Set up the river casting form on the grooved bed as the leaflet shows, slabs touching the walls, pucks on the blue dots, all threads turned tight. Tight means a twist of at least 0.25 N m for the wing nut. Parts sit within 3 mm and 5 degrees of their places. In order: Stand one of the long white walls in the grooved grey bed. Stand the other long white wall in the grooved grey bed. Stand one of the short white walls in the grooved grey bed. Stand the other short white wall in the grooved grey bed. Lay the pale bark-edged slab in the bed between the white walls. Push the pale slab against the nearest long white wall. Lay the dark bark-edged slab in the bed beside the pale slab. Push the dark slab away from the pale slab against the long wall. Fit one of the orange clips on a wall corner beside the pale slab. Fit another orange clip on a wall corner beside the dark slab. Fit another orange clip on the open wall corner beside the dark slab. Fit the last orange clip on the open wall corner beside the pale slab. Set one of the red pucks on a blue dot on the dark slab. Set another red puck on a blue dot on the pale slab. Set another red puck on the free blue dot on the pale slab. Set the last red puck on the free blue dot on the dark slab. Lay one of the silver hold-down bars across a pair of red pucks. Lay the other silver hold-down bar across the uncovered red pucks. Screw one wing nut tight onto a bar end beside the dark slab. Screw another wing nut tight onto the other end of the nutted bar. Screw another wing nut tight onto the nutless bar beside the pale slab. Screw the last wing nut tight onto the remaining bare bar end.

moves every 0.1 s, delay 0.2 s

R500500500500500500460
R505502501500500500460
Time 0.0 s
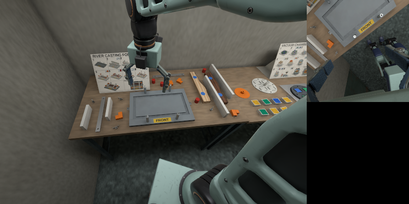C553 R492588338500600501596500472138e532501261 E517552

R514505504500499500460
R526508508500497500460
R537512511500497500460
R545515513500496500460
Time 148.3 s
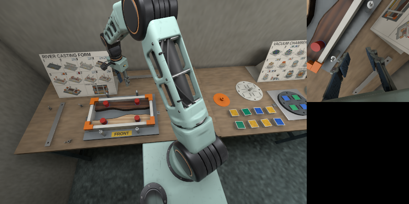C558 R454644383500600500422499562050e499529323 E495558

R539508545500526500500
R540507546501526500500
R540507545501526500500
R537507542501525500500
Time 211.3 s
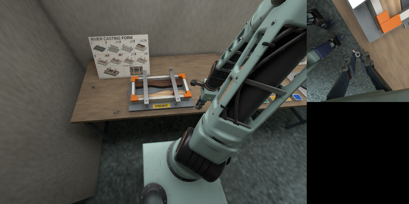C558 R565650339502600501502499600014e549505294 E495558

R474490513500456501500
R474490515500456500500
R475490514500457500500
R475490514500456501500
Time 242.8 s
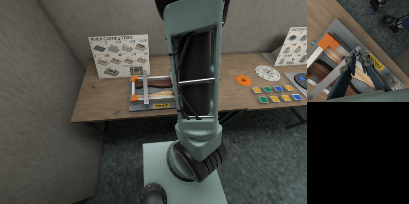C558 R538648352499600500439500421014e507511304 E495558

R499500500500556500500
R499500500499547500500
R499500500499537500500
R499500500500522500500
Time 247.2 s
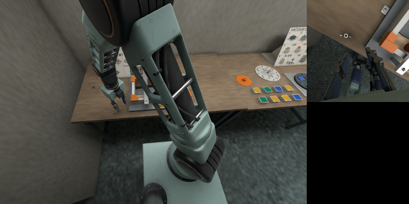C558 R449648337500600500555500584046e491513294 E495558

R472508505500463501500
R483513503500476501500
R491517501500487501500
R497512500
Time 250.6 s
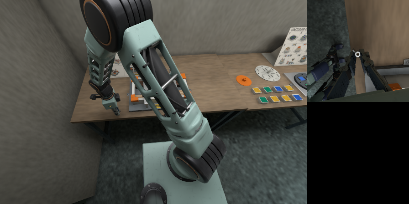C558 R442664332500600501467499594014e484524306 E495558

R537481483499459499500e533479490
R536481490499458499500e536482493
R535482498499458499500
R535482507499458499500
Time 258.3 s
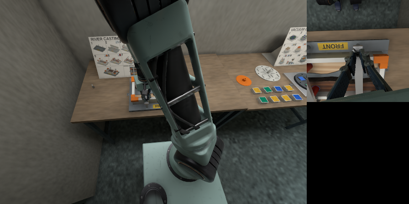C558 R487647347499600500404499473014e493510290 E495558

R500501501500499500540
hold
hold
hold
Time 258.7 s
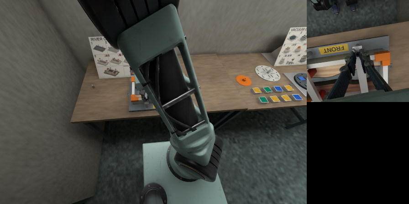C558 R488647347499600500402499480015e492511290 E495558

hold
hold
R500500500500498500500e496501498
R500500499500486500500e494502497
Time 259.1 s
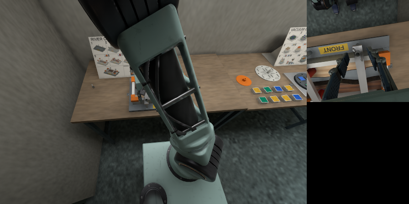C558 R488647347499600500402499479054e492511290 E495558

R500500499500470499500
R500500500500456500500
R500500501500446500500
R500500500500442500500
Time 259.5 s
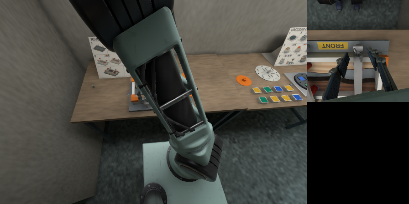C558 R488647347500600500413500450054e493511290 E495558

R500499500500441500500
R501499500500442500500
R500500500499441501500
R500500500499442500500
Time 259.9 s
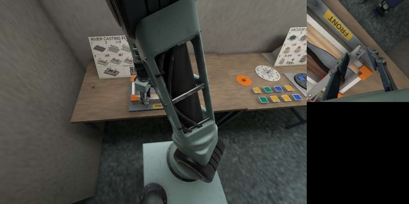C558 R488647347500600500470500405054e498509293 E495558

R500500500500441500500
R500499500500441501500
R500499500500441500500
R500500500500441500500
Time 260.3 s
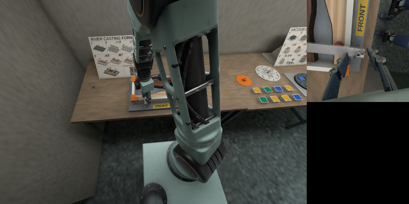C558 R488647347500600501564500423054e506508296 E495558

R500501499499442500500
R501500500499442500500
R500500500500441500500
R500500500500441500500
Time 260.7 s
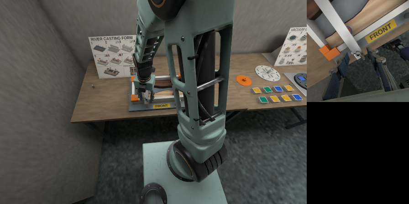C558 R488647347500600501599500489054e510507298 E495558

R500500500499441500500
R500500500499441500500
R500500500500442500500
R500500500500441501500
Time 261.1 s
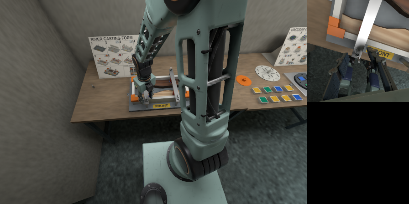C558 R488647348500600500571499571054e516508301 E495558

R500500500500442500500
R500500500500441500500
R500500500499442500500
R500500500499442500500
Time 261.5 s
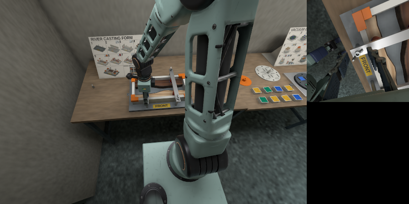C558 R488647347500600501479499598054e523508305 E495558

R500500500500441500500e512503506
R500500500500442501500
R500500500500443501500
R501501500500452500500
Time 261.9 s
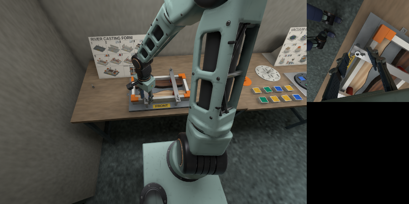C558 R488647348501600501411500545054e529510308 E495558

R500500500500462500500
R499500500500479500500
R500500500
hold
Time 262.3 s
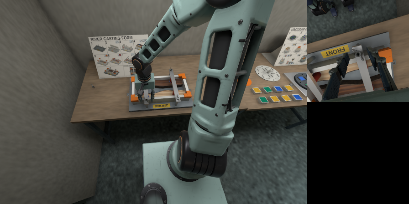C558 R488647348500600501402500482054e534511311 E495558

hold
R500500500500501500460
R500500500500500500460
R500500500500500500460
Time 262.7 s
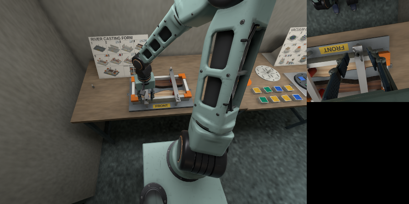C558 R488647348500600501402501480054e534511311 E495558

R500500500500500500460
R500500500500500500471
hold
hold
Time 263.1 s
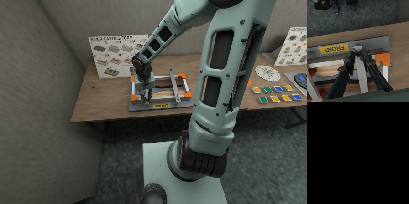C558 R488647348500600501402500480015e534511311 E495558

hold
R500500500500502500500
R500500500500514500500
R500500500500528500500
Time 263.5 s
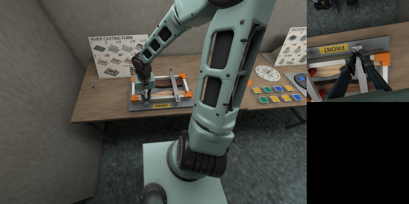C558 R488647348500600501402500480014e534511311 E495558

R500500500500542500500
R500500500500552500500
R500500500500556500500
R500500500500557500500
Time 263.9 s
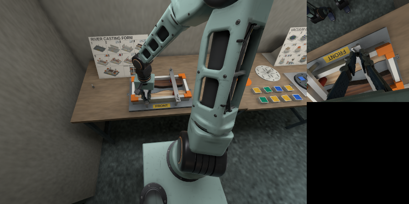C558 R488647348500600501404500527014e529510308 E495558

R500500500500557500500
R500500500500556500500
R500500501500555500500
R500500501500555500500
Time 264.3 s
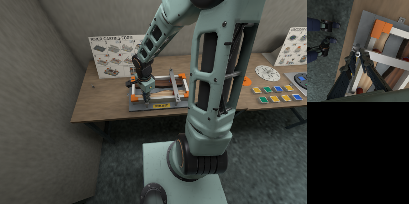C558 R488647347500600500448500585014e524509306 E495558

R500500501500557500500
R500500501500557500500
R500500501500555500500
R500500501500555499500
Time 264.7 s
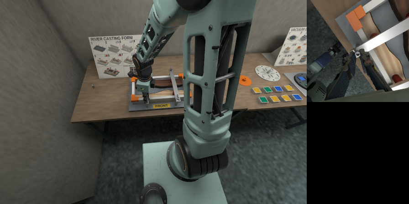C558 R488647347500600500539500592014e517508302 E495558

R500500501500556499500
R500500501500557500500
R500500501500556500500
R500500501500555500500
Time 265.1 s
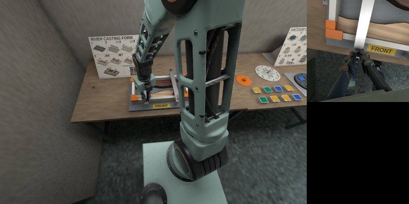C558 R488647347500600500590500543014e513507300 E495558

R500500501500557500500
R500500501500555499500
R500500501500556499500
R500500501500555499500
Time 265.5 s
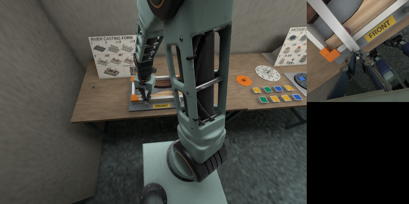C558 R488647347499600500587501451014e507508297 E495558

R501500501500556499500
R501500501500557499500
R501500501500555499500
R501500501500556499500
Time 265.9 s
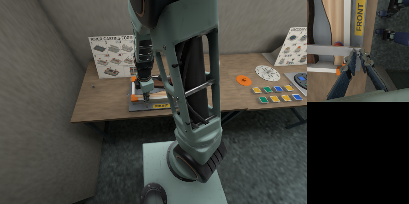C558 R488647347499600500522500402014e502508294 E495558

R501500501500555499500
R501500501500555499500
R500500500500557499500
R500500500500554499500
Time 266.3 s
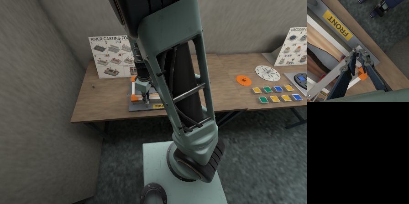C558 R488647347499600500451499413014e497509292 E495558

R501500500500546499500e478508490
R501500500500536499500e473511488
R500500501500520499500
R500500501500506499500
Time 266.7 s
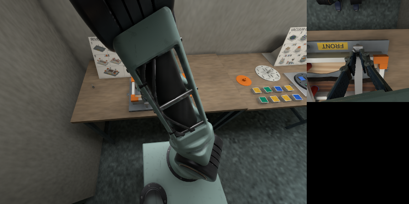C558 R487647347499600500404499473014e489512289 E495558

hold
hold
R500500500500500500540
hold
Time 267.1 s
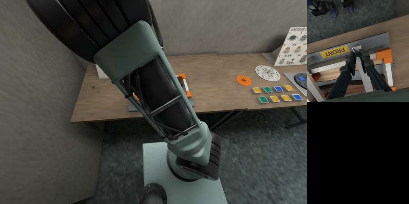C558 R487647347499600500400499491014e485514287 E495558

hold
hold
hold
hold
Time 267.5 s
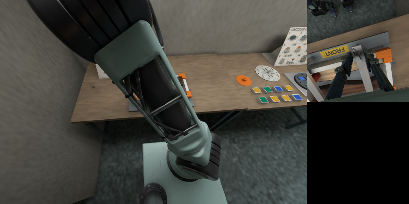C558 R488647347499600500400499492047e485514287 E495558

R500500500500492500500e496502498
R500500500500478500500e497502498
R500500500500463500500
R501500501500450500500
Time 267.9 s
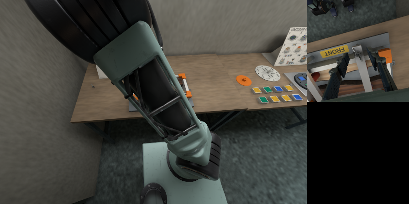C558 R487647347499600500401499487054e484514286 E495558

R501500500500443500500
R500500500500442500500
R499500500500442500500
R500499501500442501500
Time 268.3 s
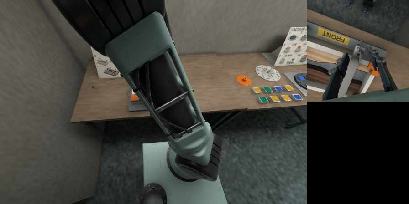C558 R488647347500600500432500426054e489512289 E495558

R500499500500442501500
R500500500500441500500
R500500499500443500500
R500500500499442500500
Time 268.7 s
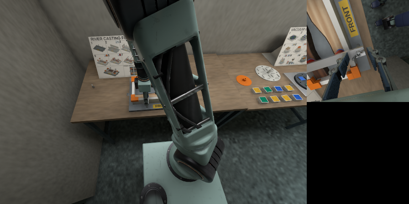C558 R488647347500600500525500403054e499509293 E495558

R500500500499441500500
R500500500500442501500
R500500500500441501500
R500500500500442500500
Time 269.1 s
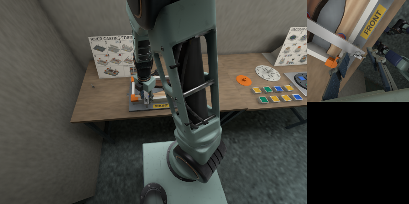C558 R488647347500600500591500458054e505508296 E495558

R500500500500442500500
R500500500499441500500
R500500500499442500500
R500500500500441500500
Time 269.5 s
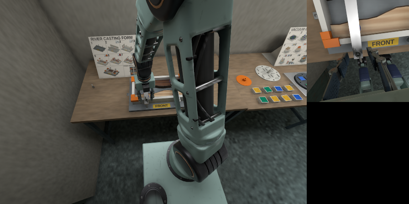C558 R488647347500600500590500543054e511507299 E495558

R500500499500441501500
R500500499500442500500
R500500500500441500500
R500500500499441500500
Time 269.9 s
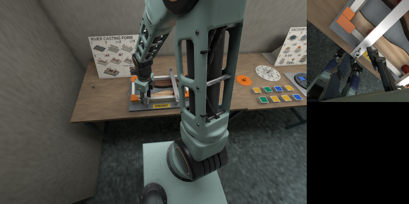C558 R488647347500600500534500594054e515507301 E495558

R501500500499442500500
R500500501500442501500
R499500500500440501500
R500500500500441500500
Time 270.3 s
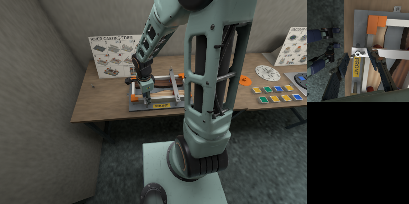C558 R488647347501600500450500586054e521508304 E495558

R500501500500447500500
R500500500500456500500
R500500500500470501500e505501503
R500500500500486501500
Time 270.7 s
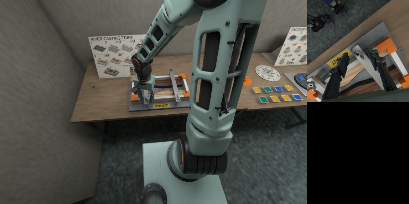C558 R488647348501600500402500519054e527510307 E495558

R500500500500497500500
hold
hold
R500500500500500500460
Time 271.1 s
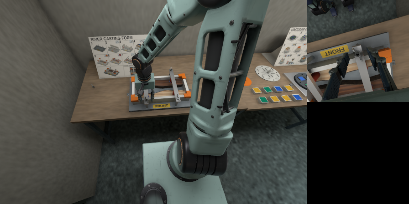C558 R488647348500600500400500491054e528510308 E495558

R500500500500500500460
R500500500500500500460
R500500500500500500460
R500500500500500500471
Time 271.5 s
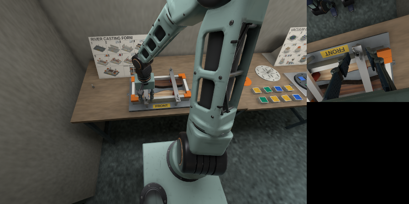C558 R488647348500600500400500491042e528510308 E495558

hold
hold
hold
R500500500500508500500
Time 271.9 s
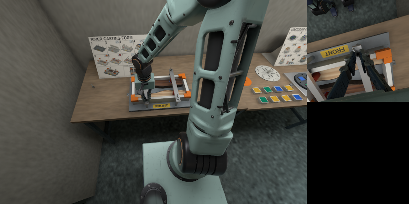C558 R488647348500600500400500491014e528510308 E495558

R500500500500521500500
R500500500500536500500
R500500500500548500500
R500500500500554500500
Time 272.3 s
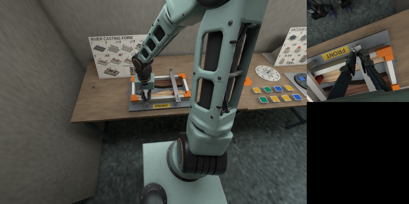C558 R488647348500600500401500512014e526509307 E495558

R500500500500555500500
R500500500500557499500
R499500500500557499500
R499500500500556500500
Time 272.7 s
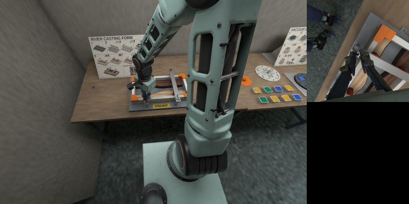C558 R488647347500600500440500580014e521508304 E495558

R499500500500555500500
R499500501500556500500
R499500501500556500500
R499500501500556499500
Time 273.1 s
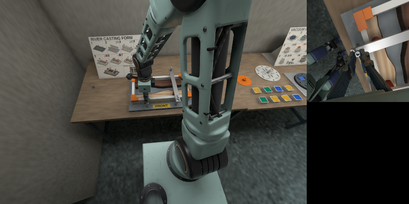C558 R488647347500600500510500600014e517508302 E495558

R499500501500556499500
R499500501500557500500
R500500501501557500500
R500500501501556500500
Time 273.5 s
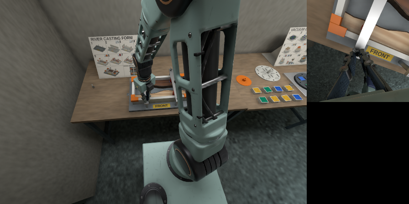C558 R488647347500600500586500550014e510508299 E495558

R500500501501556500500
R500500501500555499500
R500500501500556499500
R500500501500556499500
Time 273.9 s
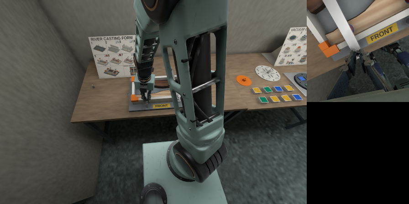C558 R488647347499600500598501479014e506508297 E495558

R500500501501556500500
R500501501501556499500
R501501501500556499500
R501501501500555499500
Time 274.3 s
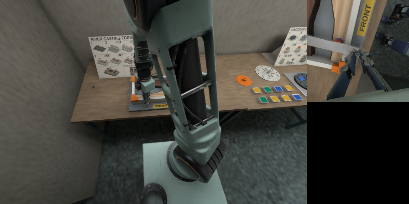C558 R488647347499600500549500413014e501509294 E495558

R501501501500556499500
R501501500500557499500e480506490
R501501500500555499500
R501501500500555499500
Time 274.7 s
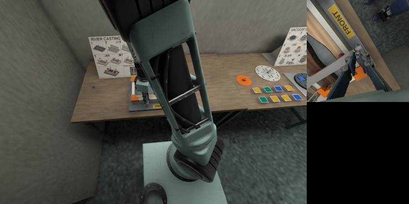C558 R487647347499600500467500406014e494510291 E495558

R500501500500556499500
R500501500500551499500
R500501500500542499500e473514489
R500500500500528499500e473515489
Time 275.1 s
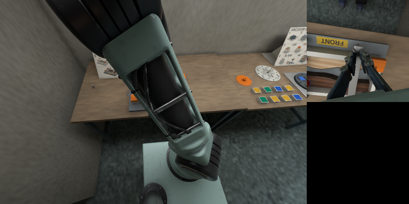C558 R487647347499600500408499461014e486513287 E495558

R500500500500513499500
hold
hold
R500500500500500500540
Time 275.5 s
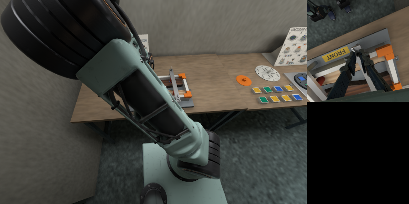C558 R488647347499600500400499504014e478518284 E495558

hold
hold
hold
hold
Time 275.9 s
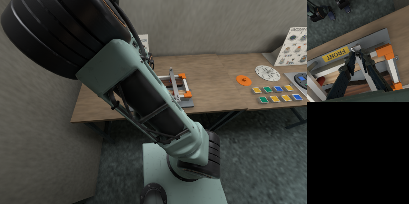C558 R487647347499600500400499504029e478517284 E495558

hold
R500500500500492500500
R500500500500478500500
R500500500500463500500
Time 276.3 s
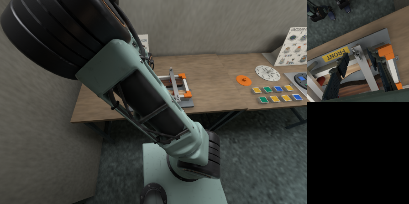C558 R487647347499600500400499504054e478517284 E495558

R500500500500450500500
R500500500500443500500
R501500500500443500500
R500500500500442500500
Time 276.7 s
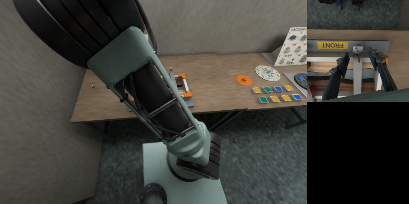C558 R487647347500600500417500444054e486513287 E495558

R500500499500441500500
R500500500500441500500
R500500500499442500500
R500500500499441500500e514496507
